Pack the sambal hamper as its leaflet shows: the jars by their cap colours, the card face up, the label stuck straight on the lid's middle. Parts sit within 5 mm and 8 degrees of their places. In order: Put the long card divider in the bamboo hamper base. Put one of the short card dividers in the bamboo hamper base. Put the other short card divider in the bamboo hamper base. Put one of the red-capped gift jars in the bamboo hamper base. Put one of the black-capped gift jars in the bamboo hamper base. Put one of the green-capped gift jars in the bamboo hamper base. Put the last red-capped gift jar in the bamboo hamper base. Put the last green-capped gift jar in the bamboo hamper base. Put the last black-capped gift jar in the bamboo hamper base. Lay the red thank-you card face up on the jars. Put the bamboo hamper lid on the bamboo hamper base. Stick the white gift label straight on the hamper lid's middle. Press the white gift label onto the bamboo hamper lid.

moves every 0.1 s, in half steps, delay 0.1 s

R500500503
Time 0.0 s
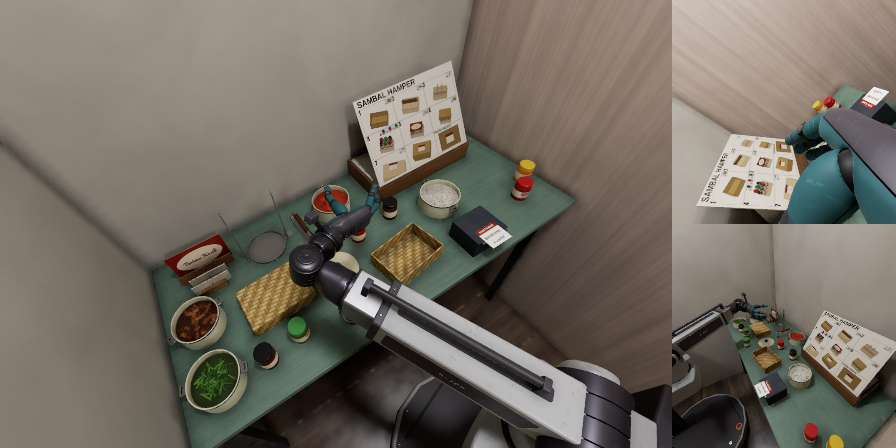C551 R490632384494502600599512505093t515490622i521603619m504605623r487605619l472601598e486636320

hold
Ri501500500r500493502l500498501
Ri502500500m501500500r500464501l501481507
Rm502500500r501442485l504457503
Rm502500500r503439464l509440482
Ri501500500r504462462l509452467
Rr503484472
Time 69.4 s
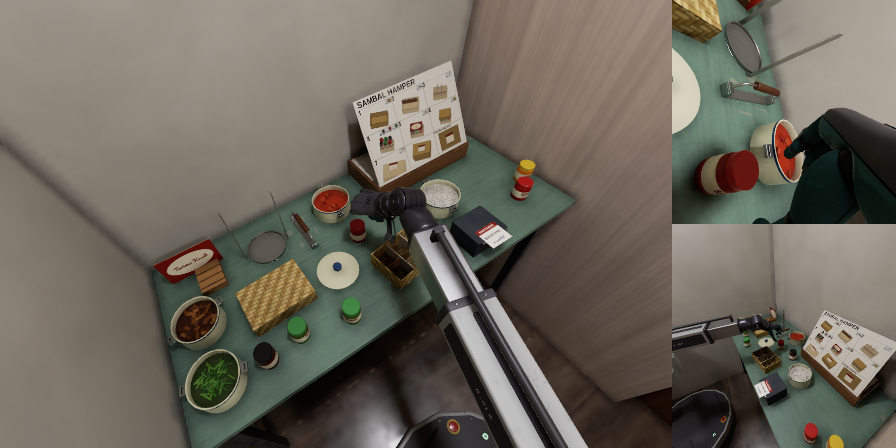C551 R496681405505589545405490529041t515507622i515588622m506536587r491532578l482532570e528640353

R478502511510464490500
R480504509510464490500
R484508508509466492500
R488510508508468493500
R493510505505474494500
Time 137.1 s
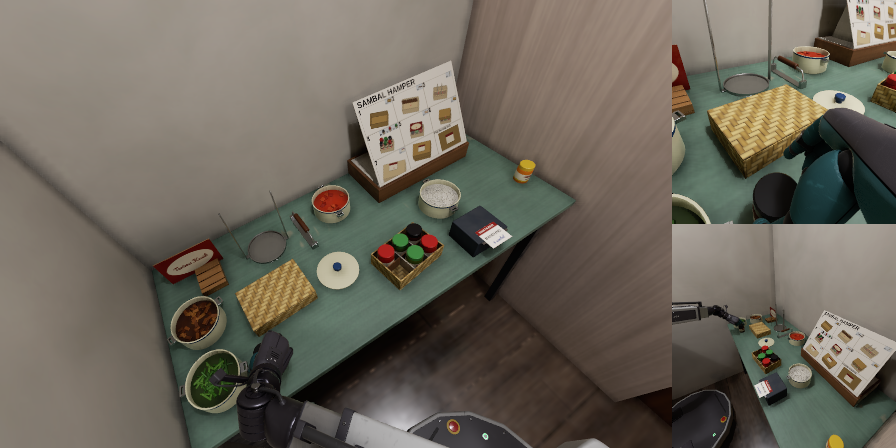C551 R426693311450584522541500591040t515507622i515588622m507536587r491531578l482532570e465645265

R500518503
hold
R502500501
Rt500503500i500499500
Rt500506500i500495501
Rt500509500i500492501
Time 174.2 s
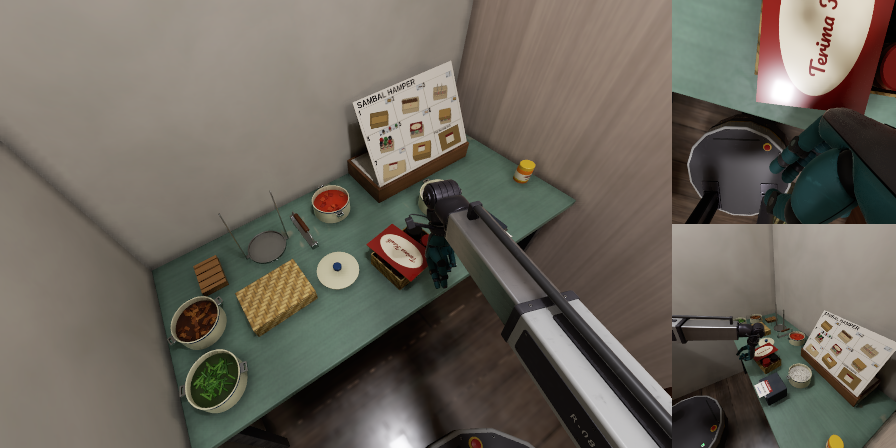C551 R543685346509541409495591541014t515533622i524562623m506562623r491531578l482532570e549636356

R505502507498524503500
R508504509496536505500
R508504509497538508500
R507506508497538508500
R509506507495540506500
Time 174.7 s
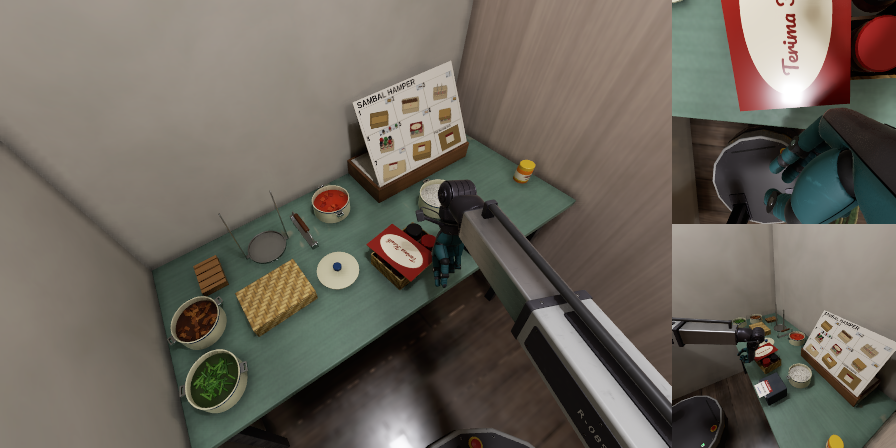C551 R543686348482538409502592539014t515533622i524562623m506562623r491531578l482532570e560637357

R509506507495540506500
R508506509495540506500
R507506508495540506500
R505506507494540508500
R505506507497540508500
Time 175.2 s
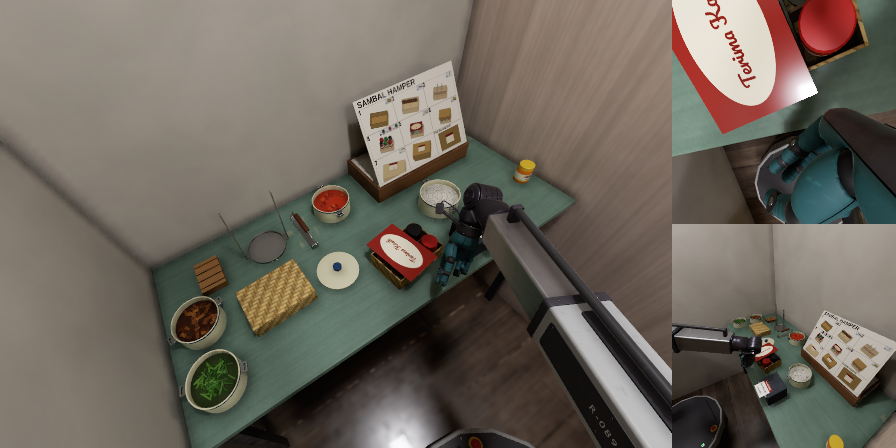C551 R544687350452533419509594533014t515533622i524562623m506562623r491531578l482532570e570640355

R505506507495540506500
R506506505495538506500
R506506505495538506500
R505506507495540506500
R503506505495540506500
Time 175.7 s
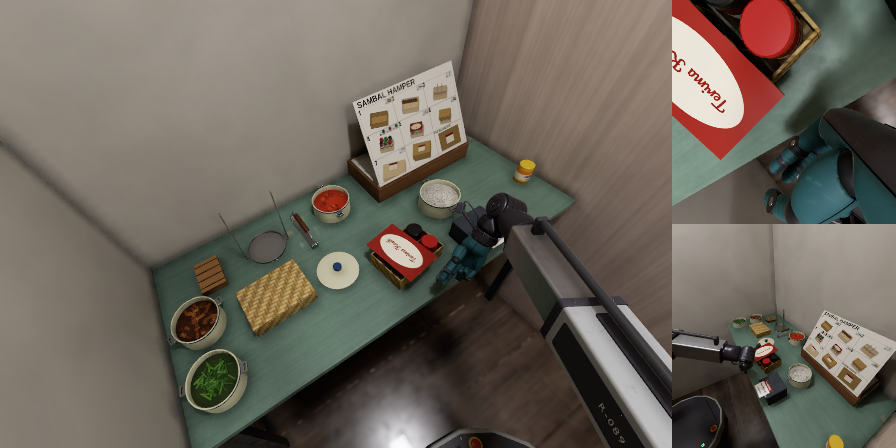C551 R545689352422525442513596524014t515533622i524562623m506562623r491531578l482532570e583644347

R502506504495540506500
R502506504497540508500
R501506506497540508500
R502508504495538506500
R500508503495540506500
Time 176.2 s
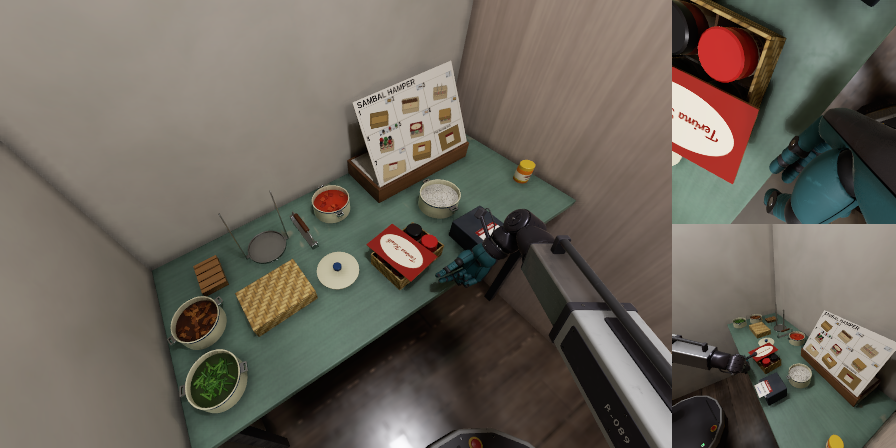C551 R546690354406518470514598516014t515533622i524562623m506562623r491531578l482532570e588647338

R499506504496540505500
R499506504496540505500
R498506503495538506500
R496506502495540506500
R495504503495540506500
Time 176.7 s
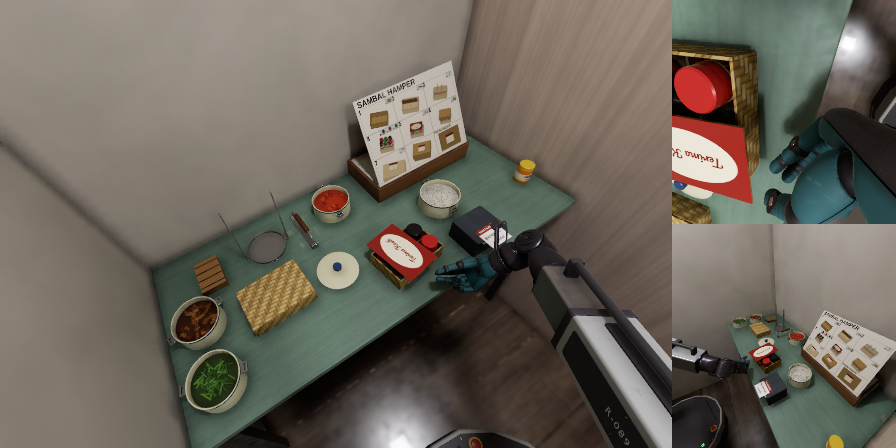C551 R545691356401512503512599507014t515533622i524562623m506562623r491531578l482532570e590650326

R495506503495540506500
R493506505495540506500
R492504504496538505500
R492504501496534505500
R492504501496530505500
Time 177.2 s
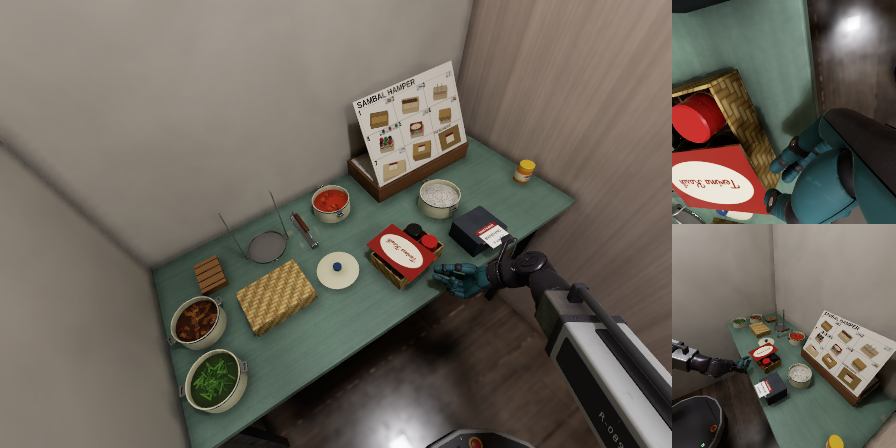C551 R544692358408507539507600499014t515533622i524562623m506562623r491531578l482532570e585652312

R493502502498524503500
R496500502499516502500
hold
hold
R497502500
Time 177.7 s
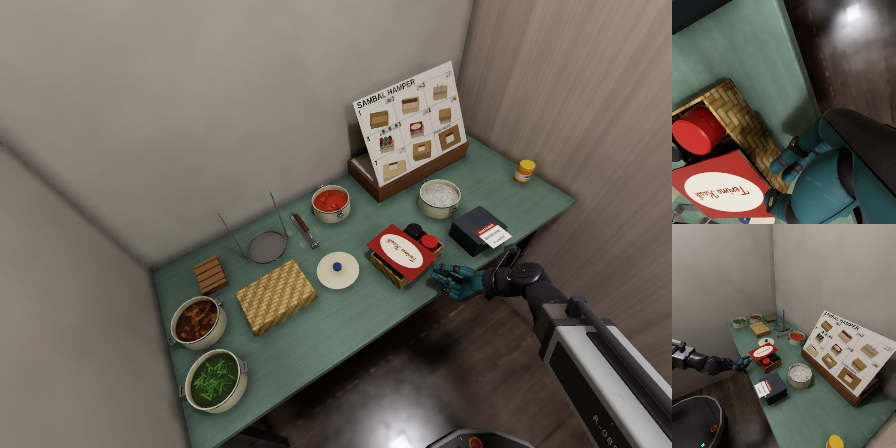C551 R544693359414506550505600497014t515533622i524562623m506562623r491531578l482532570e583652308

hold
R496502502
R494502501
hold
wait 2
R486510512
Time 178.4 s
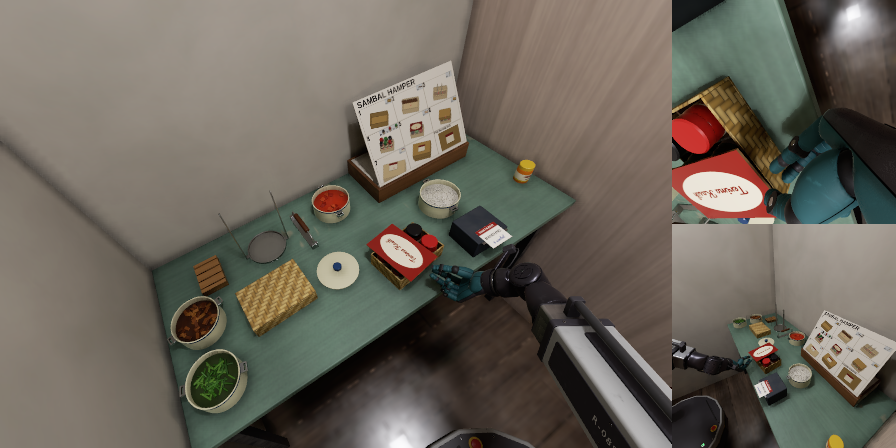C551 R543693359414506550505600497014t515533622i524562623m506562623r491531578l482532570e582653308

R474516520502500501500
R470514522
R474506517
R476500514
R477500513
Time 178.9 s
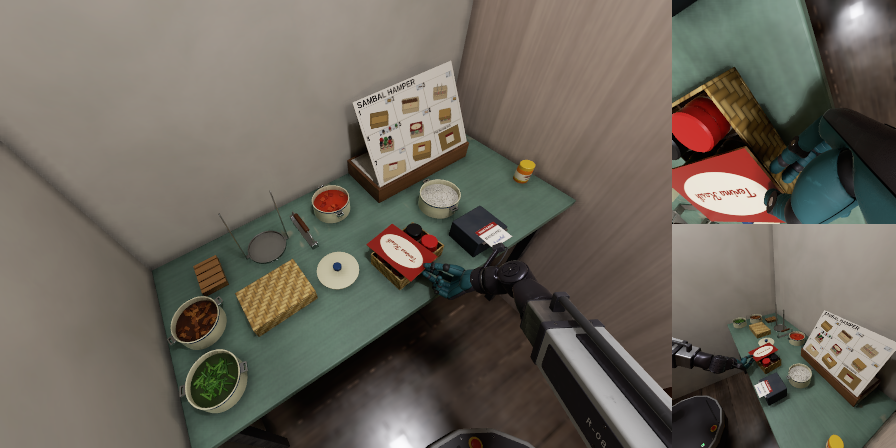C551 R537695363414505550504600498014t515533622i524562623m506562623r491531578l482532570e578655312

R485500509
hold
hold
Rt500505500i500496499m500496500
Rt500506500i500495499m500494500
Rt500506500
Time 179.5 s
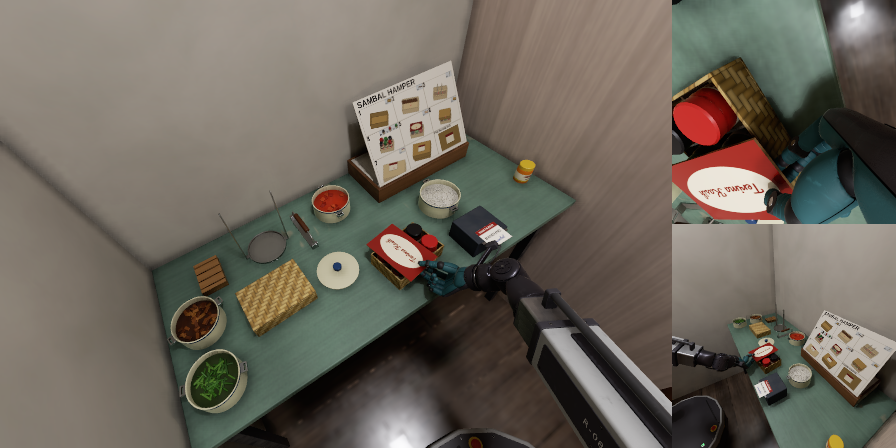C551 R535695364414505550504600498010t515535622i524560622m506560623r491531578l482532570e576655313

Rt500505500i500499500m500494500
Rt500505500i500498500m500494500
Rt500500499i500496499
Rt500500499m500500499
Rt500503499m500498499
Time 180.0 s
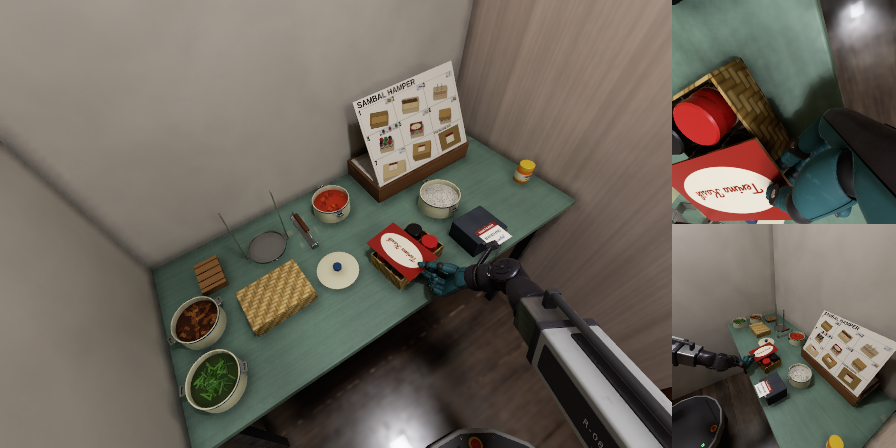C551 R535695364414505550504600498001t515539623i524556621m507554624r491531578l482532570e576655313

Rt501510497m499495498r500500498
R497500500t502515495i499496499m499492497r500499496l501500497
Rt502518492i498494498m499490495l501499496
Rt502517493r500499496l502499496
Rr500499496l501499496
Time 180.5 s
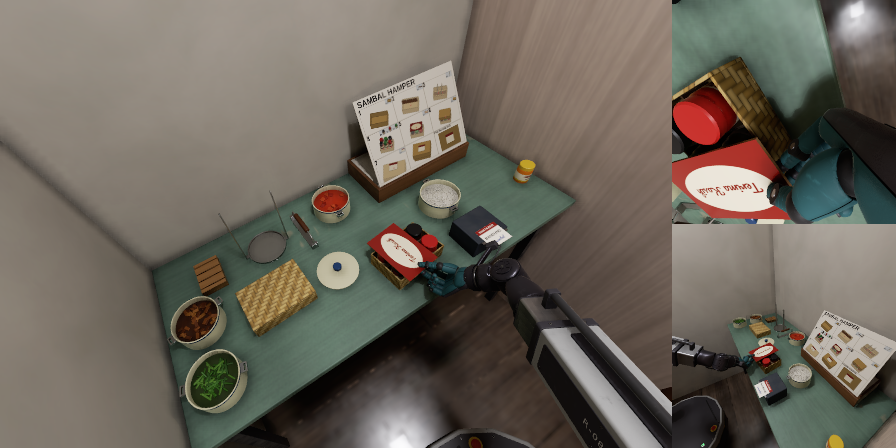C551 R535695364414505550504600498000t515540622i523554621m507553624r491531575l483531567e576655313

Rr500499496l501500496
Rr500499496l501499496
Rr500499496l501500496
Rr500499496l501500497
hold
Rr500499496l500500498
hold
Rr500500496
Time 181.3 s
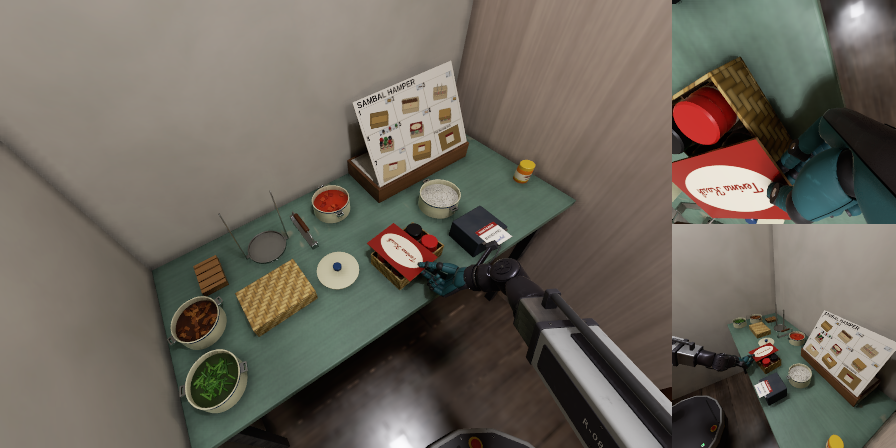C551 R535695364414505550504600498000t515540622i523554621m507553623r492528567l484530558e576655313

R500500503
hold
hold
hold
R500488500
R500476500
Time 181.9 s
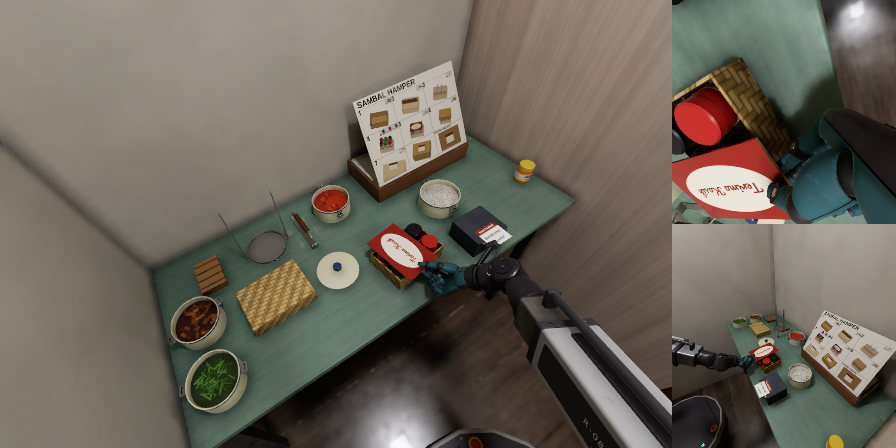C551 R535694364414505550504600498000t515540622i523554621m507553623r492528566l483531557e576654313

R499470502t501516493m499491496r500500497
R497468500
R497464500
R499462502
R499474502
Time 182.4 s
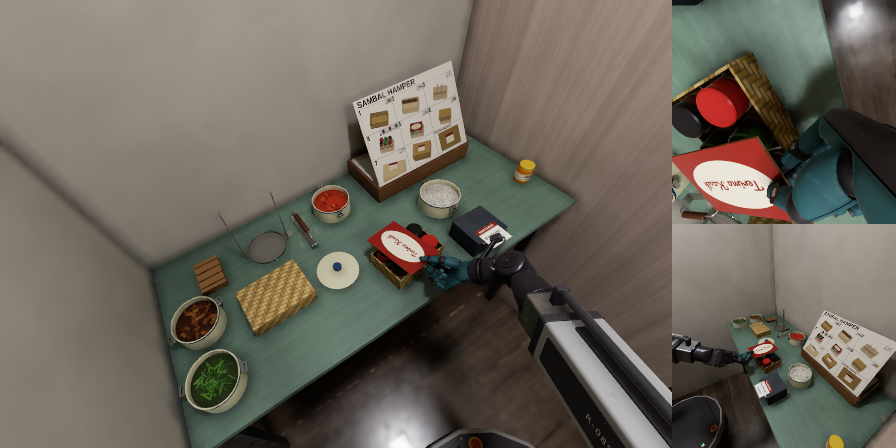C551 R535686364414505550505600498000t515540622i523554621m507553623r492528565l483531557e576648313

hold
hold
hold
R498500503501490498500
R498498506502480497500
